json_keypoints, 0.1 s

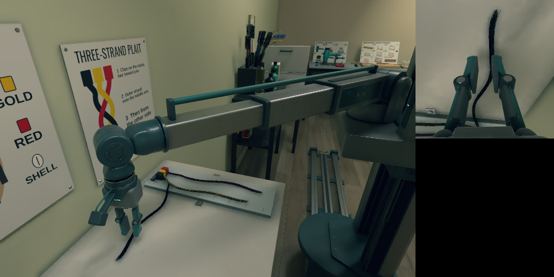R 653 737 827, 0 0 -100, 97 23 0, 18. Base. Camera 314 1060 1271, 34 -83 -43, -93 -37 -2
{"arm": {"points": [653.0, 737.5, 947.4, 634.7, 733.0, 827.4, 671.7, 741.7, 827.4]}, "base": [0.0, 0.0, 0.000]}

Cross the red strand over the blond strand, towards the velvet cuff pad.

{"arm": {"points": [609.4, 686.0, 952.5, 591.0, 677.3, 832.5, 628.2, 694.4, 832.6]}}
